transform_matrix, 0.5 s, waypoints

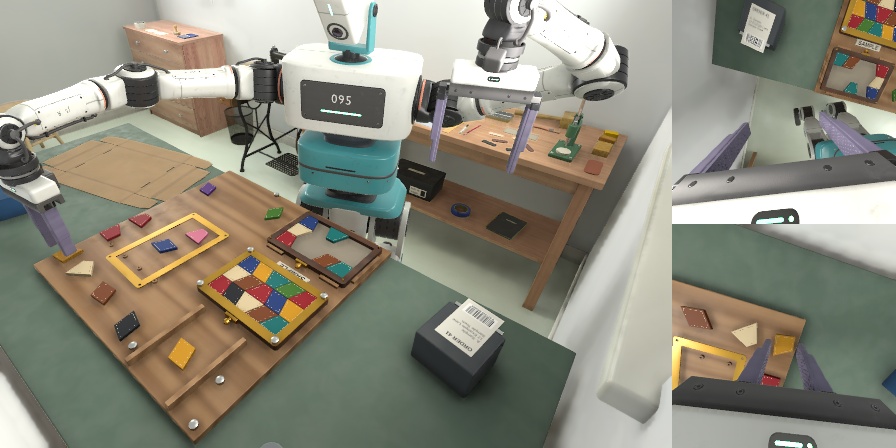R 571 -497 48, -1 1 -100, -25 -97 -1, 47. L 330 300 261, 0 0 -100, 0 -100 0, 128. Base. Camera 1022 230 602, -76 -21 -61, -28 96 2
right matrix: 0.967 -0.253 -0.006 0.571 -0.253 -0.967 0.008 -0.497 -0.008 -0.007 -1.000 0.048; gripper: 0.047
left matrix: 1.000 0.002 0.001 0.330 0.002 -1.000 -0.001 0.300 0.001 0.001 -1.000 0.261; gripper: 0.128
base: 0.000 0.000 0.000

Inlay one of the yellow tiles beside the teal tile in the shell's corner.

right matrix: 0.968 -0.252 -0.002 0.573 -0.252 -0.968 0.004 -0.497 -0.003 -0.004 -1.000 0.046
left matrix: 1.000 0.001 0.000 0.330 0.001 -1.000 -0.001 0.300 0.000 0.001 -1.000 0.261
